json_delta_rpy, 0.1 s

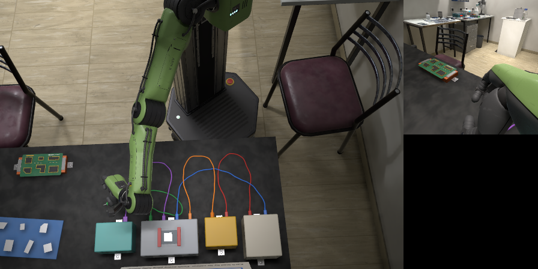R 271 -687 126, -19 -48 -86, -96 27 6, 14, tips 17 26 106, 17 68 108, 6 44 74, -10 41 66. Base. Camera 742 -588 1471, -31 21 -93, 60 80 -2

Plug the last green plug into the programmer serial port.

{"arm": {"position": {"x": -0.2, "y": -0.1, "z": -10.1}}}
